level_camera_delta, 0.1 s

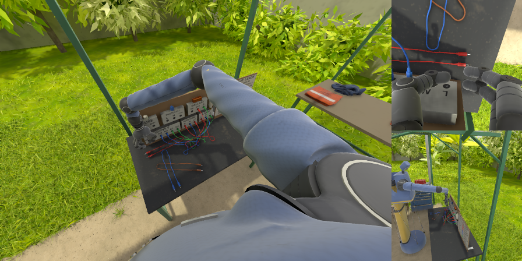R -358 797 556, 0 100 0, -82 0 -57, 24, tips 0 -24 158, 15 23 160, -15 23 160. Base. Head -23 49. Camera 911, 0 76 65, 100 0 0

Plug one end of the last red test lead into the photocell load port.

R499507500500500500501t500500500i500500500m500500500 B500500500
